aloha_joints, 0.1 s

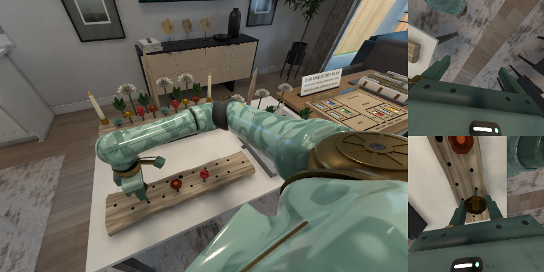R joints 74 25 -86 100 105 -107 39, 426 -75 119, 0 1 -100, -94 35 0, 43. L joints 137 90 -118 122 144 -128 79, 326 424 309, 0 0 -100, 0 100 0, 110. Torso joints 399. Base. Head -43 44. Camera 106 -56 607, 52 -49 -70, -68 -73 0
[2.384, 1.572, -2.058, 2.137, 2.505, -2.231, 1.377, 1.00, 1.291, 0.436, -1.507, 1.750, 1.831, -1.861, 0.688, 0.39, 0.399, 0.000, 0.000, 0.000, -0.753, 0.773]

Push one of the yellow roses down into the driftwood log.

[2.384, 1.573, -2.058, 2.137, 2.505, -2.231, 1.377, 1.00, 1.258, 0.435, -1.512, 1.734, 1.788, -1.837, 0.665, 0.35, 0.399, 0.000, 0.000, 0.000, -0.752, 0.773]
